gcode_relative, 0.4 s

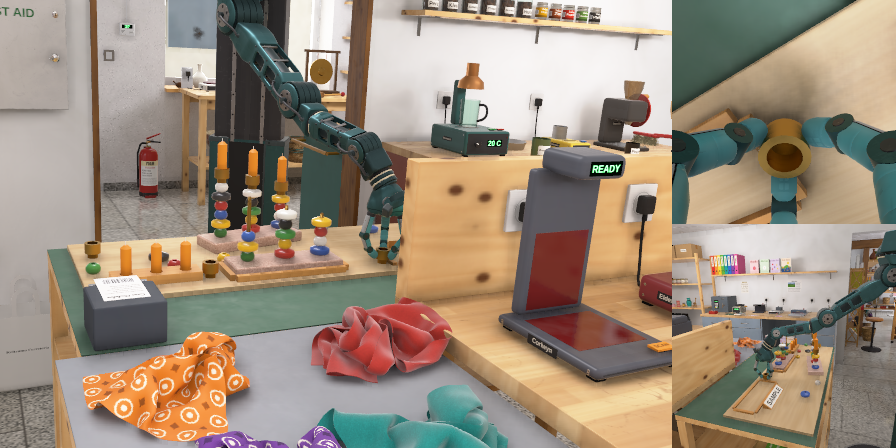R 486 443 40, 0 0 -100, -48 -87 0, 28, tips 0 -22 152, 19 11 152, -20 11 152. Base. Camera 2102 446 525, -96 -7 -26, -9 99 6

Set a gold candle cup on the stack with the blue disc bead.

G91 G1 X1.6 Y-3.7 Z55.0 A0.0 B0.0 C3.1 S13.3
